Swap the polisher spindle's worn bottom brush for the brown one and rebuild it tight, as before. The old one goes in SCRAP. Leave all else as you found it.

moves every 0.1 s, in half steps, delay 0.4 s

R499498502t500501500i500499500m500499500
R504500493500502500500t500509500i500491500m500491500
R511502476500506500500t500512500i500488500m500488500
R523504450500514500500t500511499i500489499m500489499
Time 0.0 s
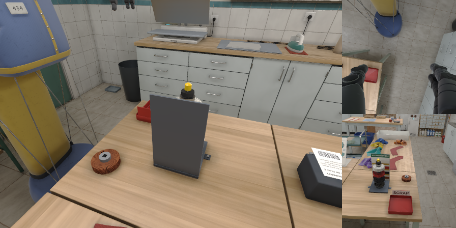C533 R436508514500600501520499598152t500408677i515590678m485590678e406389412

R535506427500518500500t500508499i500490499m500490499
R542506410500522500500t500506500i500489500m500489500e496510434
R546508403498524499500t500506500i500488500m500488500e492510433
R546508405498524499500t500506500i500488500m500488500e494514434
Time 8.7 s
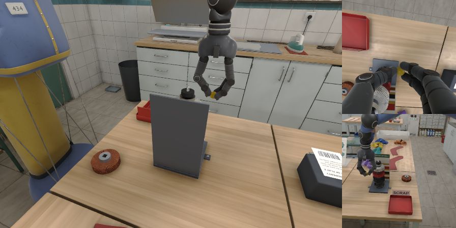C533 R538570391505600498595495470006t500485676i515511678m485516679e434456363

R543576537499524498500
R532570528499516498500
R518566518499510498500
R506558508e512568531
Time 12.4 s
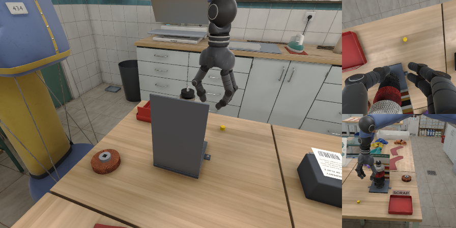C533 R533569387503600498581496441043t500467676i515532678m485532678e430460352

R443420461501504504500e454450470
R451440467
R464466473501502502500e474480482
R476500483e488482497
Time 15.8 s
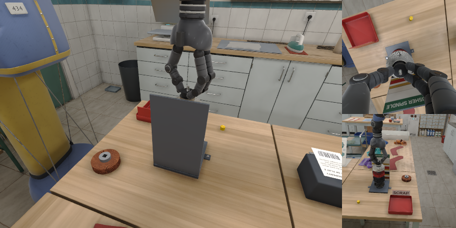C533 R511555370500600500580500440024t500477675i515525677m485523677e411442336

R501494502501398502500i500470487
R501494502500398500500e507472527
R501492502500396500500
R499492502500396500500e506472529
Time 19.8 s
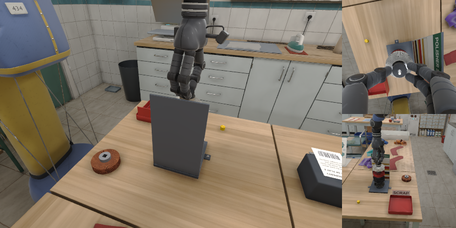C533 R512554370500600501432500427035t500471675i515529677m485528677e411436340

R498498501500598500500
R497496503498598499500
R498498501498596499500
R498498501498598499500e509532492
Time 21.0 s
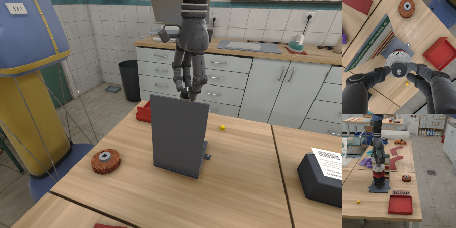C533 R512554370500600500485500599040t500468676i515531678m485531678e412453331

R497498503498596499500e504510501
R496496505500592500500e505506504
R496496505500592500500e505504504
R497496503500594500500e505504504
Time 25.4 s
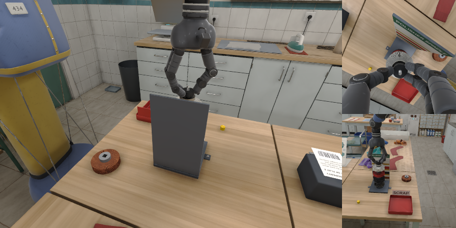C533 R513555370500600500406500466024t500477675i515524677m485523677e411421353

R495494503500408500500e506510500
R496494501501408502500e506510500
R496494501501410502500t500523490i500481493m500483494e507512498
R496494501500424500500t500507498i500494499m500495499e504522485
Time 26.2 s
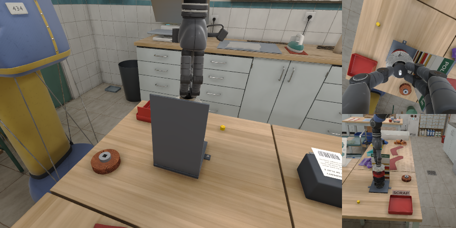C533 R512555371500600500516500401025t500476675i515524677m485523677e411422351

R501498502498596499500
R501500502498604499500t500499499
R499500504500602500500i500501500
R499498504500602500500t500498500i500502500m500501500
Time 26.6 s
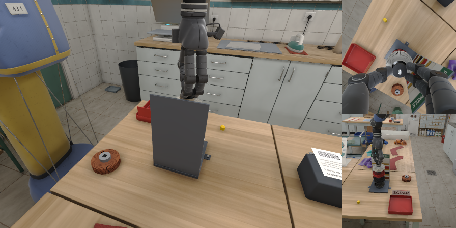C533 R512554371500600500510500400032t500472676i515527678m485526677e411426347

R498496501498602499500t500497501m500502500e508534486
R499496502498602499500
R499496504500600500500i500501500m500502501
R499498502500598500500
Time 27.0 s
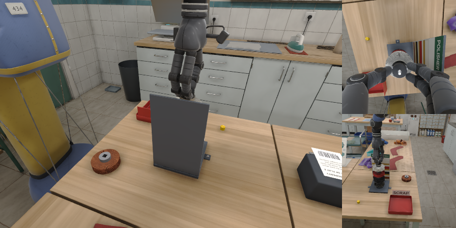C533 R513555371500600501438500422035t500471675i515529678m485529677e411435341

R498498501498596499500e509532490
R498498501498598499500
R497498503500598500500
R498498501500598500500t500499500e508528494
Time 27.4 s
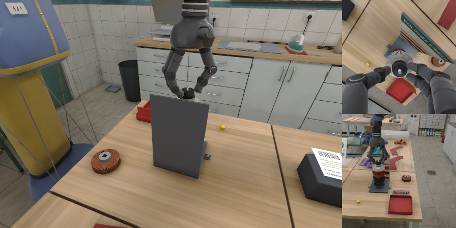C533 R513554370500600501401500487040t500468676i515531678m485531678e412441337

R498496501498598499500
R497496503498596499500
R498498501500598500500
R498498501500598500500e509528496
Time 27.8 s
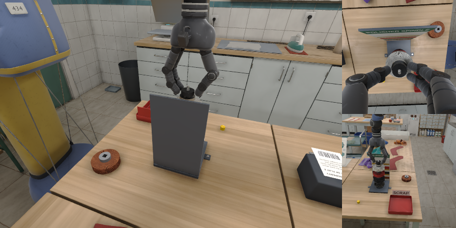C533 R513555370500600501418500558040t500468676i515531678m485531678e412447334

R497498503500598500500
R497496503498598499500
R495498503498598499500e507522498
R495498503500598500500
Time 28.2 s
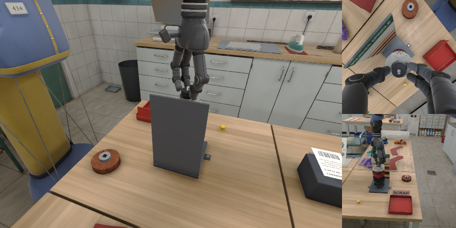C533 R512554370500600500478500598041t500467676i515531678m485531678e412452332

R497494503500596500500e506518500
R497496503498596499500e506512502
R498498506498594499500e505506504
R498498506500592500500e505506504
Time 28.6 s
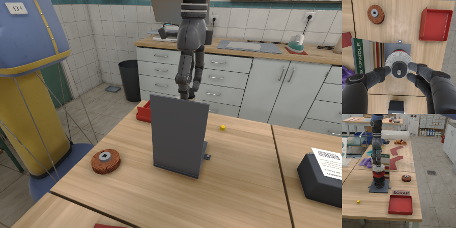C533 R512555370500600500550500587041t500467676i515531678m485531678e412456330

R496496505500594500500e505506504
R496496505498596499500e505506504
R499496504498594499500e505506504
R499498504500588500500t500504500i500495500m500494500e503496505
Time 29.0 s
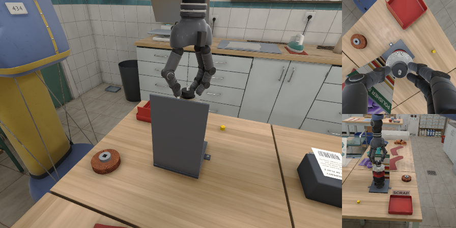C533 R512554370500600500595500532041t500467676i515531678m485531678e413457330

R499498504500574500500e501472513
R497496503498554499500t500504500m500494499e501464517
R497492503499528498500t500504500i500495500m500495499
Rt500504500m500499500
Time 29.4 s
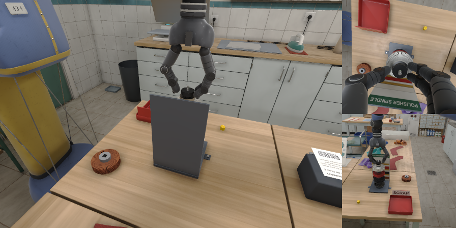C533 R512554370500600500593500462041t500468676i515531678m485531678e413456330

Rt500504500i500501500
R498498501t500511496i500491497m500490497
Rt500525489i500479492m500478492
R499498502500498500500t500535482i500470488m500470488
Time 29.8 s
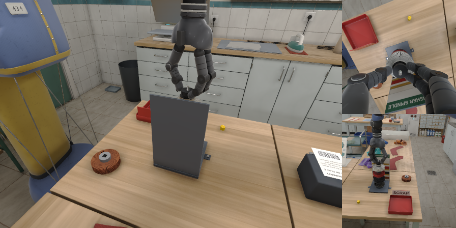C533 R512554371500600500575500434031t500473676i515526678m485526678e412451332

R499496502500480500500i500472488m500472488e507474519
R498496501500456500500t500534483i500472489m500472489e504460522
R498494501500430500500i500473489m500473489
R498494499500410500500t500533484e504480516
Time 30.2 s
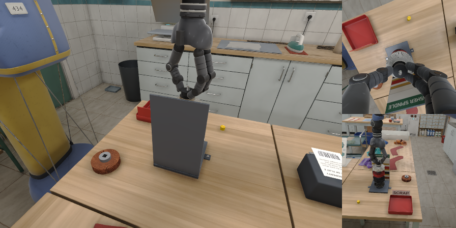C533 R512555371500600500576500435026t500475676i515524677m485524678e412451332

R498494499500406500500
R500494500500410500500e505478518
R500494500499414502500e506488514
R502494501500412500500t500532485i500474490m500474490
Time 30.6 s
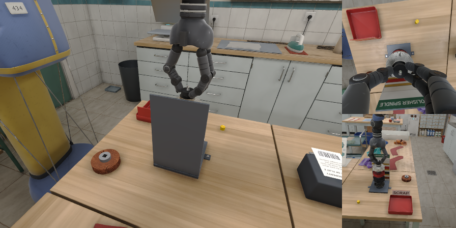C533 R512555370500600500595500469026t500476676i515524677m485524677e411443335

R502494501500406500500
R501494502500402500500e508478523
R501494502499400502500
R501494502500398500500e509472527
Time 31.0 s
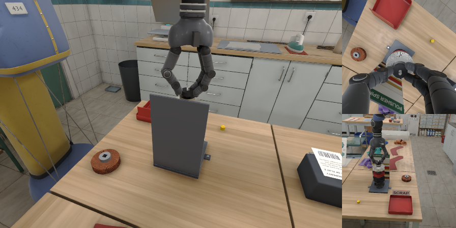C533 R512555370500600500594500535026t500475676i515524677m485523677e411439337

R501494502500398500500
R501494502500398500500
R501494504500396500500e509472534
R501494504500398500500
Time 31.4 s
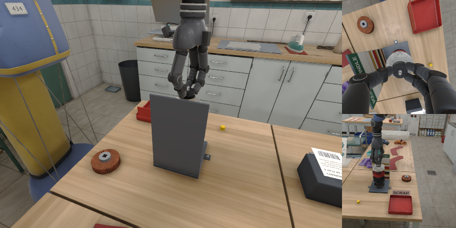C533 R512555370500600500545500589026t500475676i515524677m485523677e411433341

R500494506500398500500t500531485i500475490m500475490
R500494506500402500500e510474536
R500494506500406500500e510480532
R498492506500406500500e508496515
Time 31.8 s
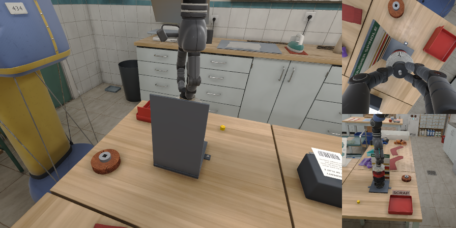C533 R512555370500600500469500595026t500475676i515524677m485523677e411426347

R498494506500406500500e507506504
R498494506500406500500e506506502
R496492505500406500500e506508502
R496494505500406500500e506508502
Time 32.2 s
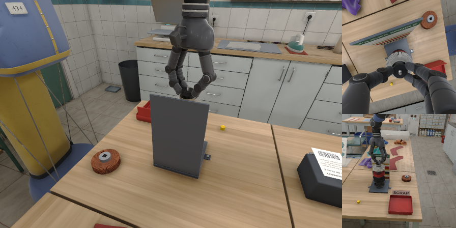C533 R513555370500600500414500550026t500475676i515524678m485523678e411421352

R496494505500406500500e506508502
R496494505500406500500e508508502
R495494505500406500500e506508500
R495494503500406500500e506508500
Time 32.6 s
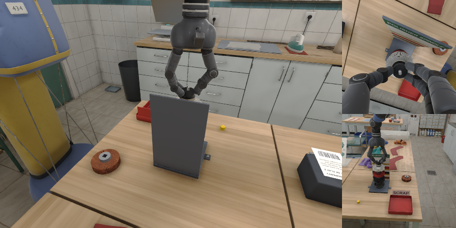C533 R513555370500600500402500481026t500475676i515524678m485524678e411421353

R495494503499406502500e508508502
R495494503499406502500e508508502
R496494501502406501500e506508500
R496494501502414501500t500520493i500484495m500484495e504514493
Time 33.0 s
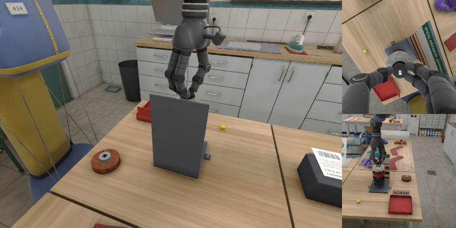C533 R513555371500600500439500421026t500475676i515524678m485523678e411420353

R496494501500428500500t500504499i500497499m500497499e505526483
R496494501500454500500t500499500i500501500m500501500e507526483
R498494501500504500500t500498500i500502500m500502500
R499496502498550499500t500497500i500503500m500503500
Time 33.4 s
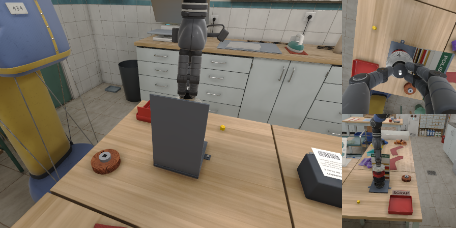C533 R512555371500600500505500400026t500475676i515524678m485523678e411421352

R499498502498582499500t500497500i500504500m500504500
R499500504500598500500t500498499
R499498502500602500500i500503500m500503500
R499498502500602500500t500499500
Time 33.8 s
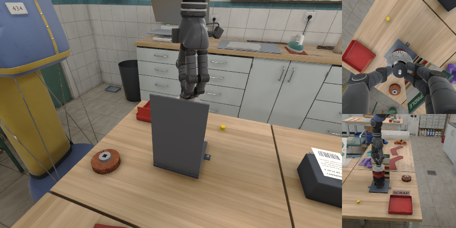C533 R512554371500600500521500402031t500472676i515526678m485526678e410424348

R501496502498602499500t500498501
R499498504498602499500m500501500e510536486
R499496504500600500500
R498498501500600500500
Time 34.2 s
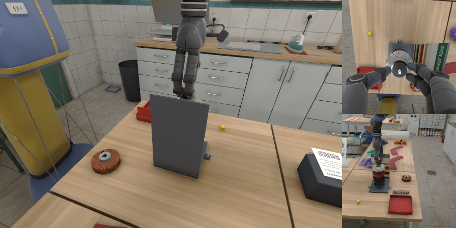C533 R512554370500600500451500413038t500470676i515530678m485530678e411433342

R498498499498598499500
R499498502498598499500e509530492
R499496504500598500500
R497496503500598500500
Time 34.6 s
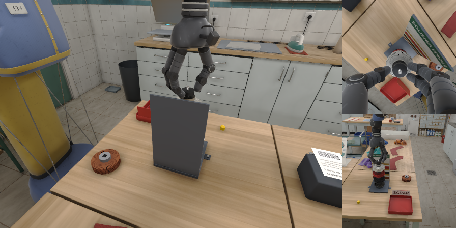C533 R513554371500600500404500472040t500468677i515531678m485531678e411440337

R498498501498598499500
R498498501498596499500e507526496
R498498501500598500500
R497496503500598500500
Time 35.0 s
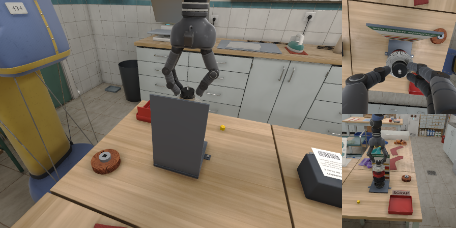C533 R513554370500600500411500545041t500468677i515531678m485531678e412446334

R495498503498598499500e507526496
R497498503498598499500
R497494503500598500500
R498498501500596500500e505524495
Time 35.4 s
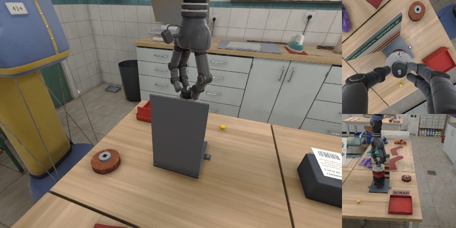C533 R513554370500600500464500593041t500468677i515531678m485531678e412451332

R495498503500596500500
R496496505498596499500e504516499
R496498505498596499500e507510504
R498496506498594499500e507504506
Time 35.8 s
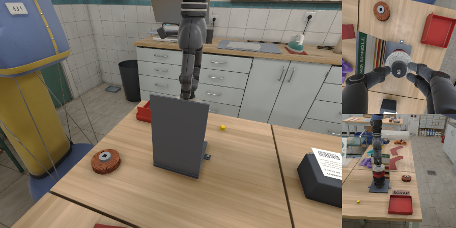C533 R512554370500600500537500593041t500468677i515531678m485531678e412455330

R498496506500594500500e505506504
R497498503500594500500e502506501
R497498503498592499500e503504503
R499496504498594499500e503504503
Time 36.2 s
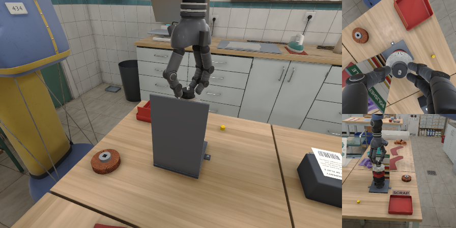C533 R512554370500600500589500545041t500468677i515531678m485531678e413457330

R499496504500586500500t500505500i500495500m500495500e504492507
R499496504500572500500e499470512
R497496503498548499500t500505500i500495500m500495500e500468515
R497494503498522499500t500505500i500495500m500495500
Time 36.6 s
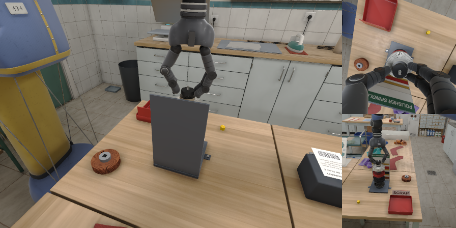C533 R512554370500600500597500476041t500468677i515531678m485531678e413457330

Rt500504499i500497499m500496499
Rt500515494i500488496m500486495
Rt500527488i500479492m500477491
Rt500522490i500483494m500481493
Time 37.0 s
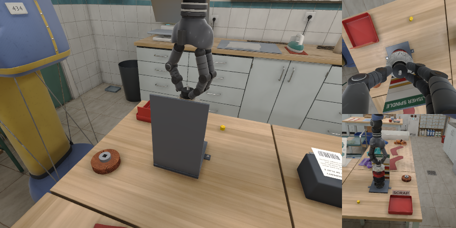C533 R512554371500600500576500435031t500473677i515526678m485527679e412451333

R498496501501494498500t500522491i500483494m500480493e505496505
R498494501500474500500e500472515
R498494501500450500500t500524490i500482494m500479493e503466520
R498494501500428500500t500527488i500479492m500476491
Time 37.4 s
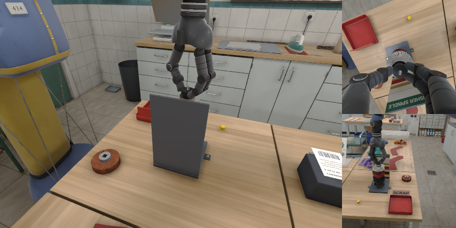C533 R512554371500600500575500434025t500476676i515523677m485526678e412451332

R498494499500410500500t500530486i500477491m500474490e502478515
R498494499502406501500i500476491m500473490
R500494500502412501500i500477491
R500494500500414500500m500474490
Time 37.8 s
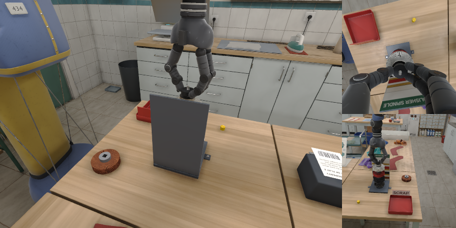C533 R512554371500600500590500457025t500476675i515523677m485525678e411444335

R500494500500410500500
R500494500500406500500t500529487i500479492m500476491
R502494501500402500500e507478521
R502494501500400500500
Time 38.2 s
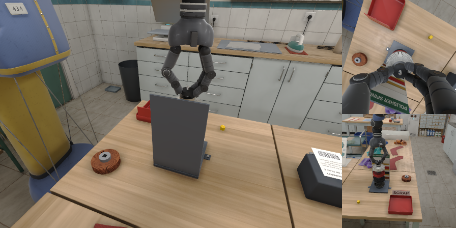C533 R512554370500600500597500523025t500476675i515522677m485525678e411440337

R501494502500398500500e508472529
R503494503500398500500
R503494503500398500500
R501492504500398500500t500528487e508472531
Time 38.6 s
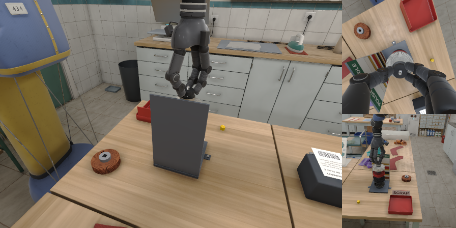C533 R512554370500600500558500581025t500476676i515522677m485525678e411434340

R501494504500396500500e508468538
R501494504500400500500
R500492506500404500500
R500492506500404500500
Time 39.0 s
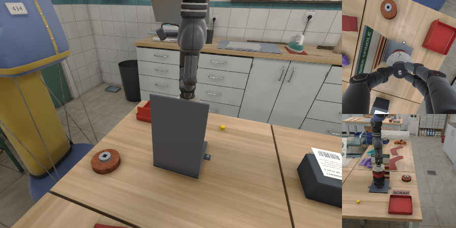C533 R512554370500600501485499599025t500476675i515522677m485525678e411427346

R500492506500406500500e507496512
R498492506500406500500e507510498
R498492506500406500500e505510497
R496492505500406500500e506506502
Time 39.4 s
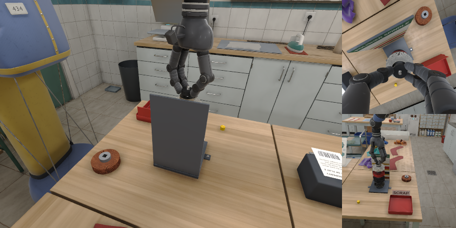C533 R513554370500600500422499562025t500476675i515522677m485525678e411421353

R496492505502406501500e506506502
R496494505502406501500e506506502
R496492505500404500500e506508502
R495492505500406500500e508508502
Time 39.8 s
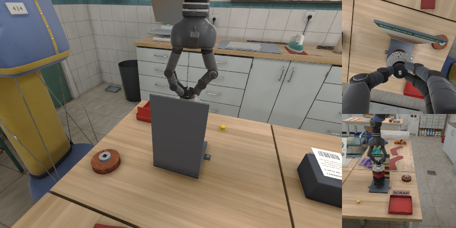C533 R513554370500600500400500496025t500476675i515522677m485525678e411421353

R495494505500408500500t500527488i500480492m500477492e506508500
R495494503500406500500e508508500
R495492503499406502500e508508502
R495494503499406502500e508510502
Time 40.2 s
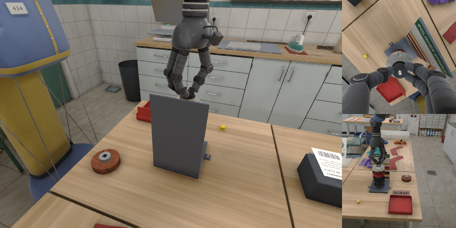C533 R513554371500600500428500431025t500476675i515522677m485525678e411420353

R496494501500414500500t500514495i500490496m500488496e504516493
R496494501502428501500t500499500i500499500m500499500e505524483
Rt500499500i500501500m500501500e507526483
R498494501500514500500t500498500i500502500m500503500
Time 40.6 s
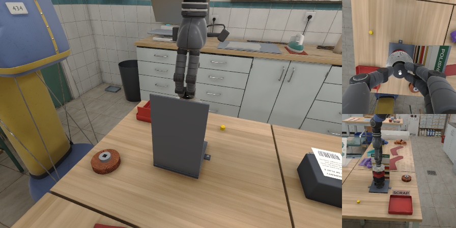C533 R512554371500600500490500400025t500476675i515522677m485525678e411420353

R498496501498556499500t500498500i500504500m500504500
R499496504498586499500t500496500i500506500m500504500
R499500504500602500500t500495500i500506500
R499500502500604500500
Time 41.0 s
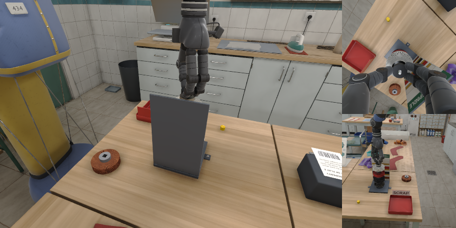C533 R512554371500600501529501404029t500473676i515524678m485527678e410423349

R499498502500602500500
R501496502498600499500
R499498502498600499500e510534488
R499496504500600500500
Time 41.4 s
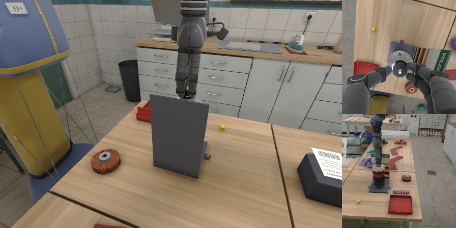C533 R512554371500600500464500407039t500469676i515530678m485531678e411431343

R499496504500600500500
R498498499498600499500
R498498501498600499500e509532490
R499498502500600500500
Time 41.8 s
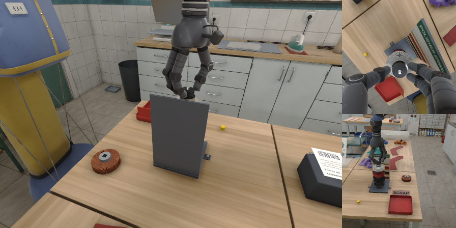C533 R513554370500600500410500457041t500467676i515531678m485531678e411438339

R499496504500598500500
R496498501498596499500e508528494
R498496501498596499500
R497498503500594500500t500503500i500496500m500495499e507524496
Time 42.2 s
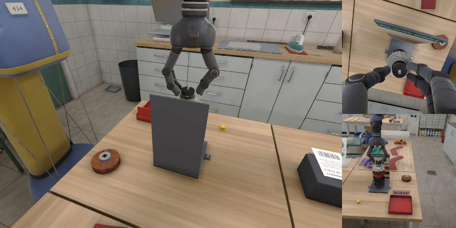C533 R513554370500600500405500532041t500467676i515531678m485531678e412444335

R497498503500580500500t500504500m500494499e504496507
R498496501500562500500t500504500i500496500m500495500e503472518
R497494503500532500500t500504500i500496500m500496500
R497496503500510500500t500504500i500496500m500496500e504494507
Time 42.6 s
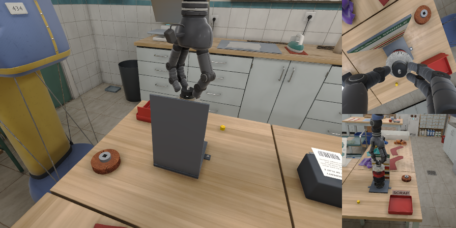C533 R513554370500600500450500587041t500467676i515531678m485531678e412449333

Rt500499500i500496500m500497500
Rt500513496i500491497m500490497
Rt500528488i500480492m500479492
Rt500538481i500472488m500471487
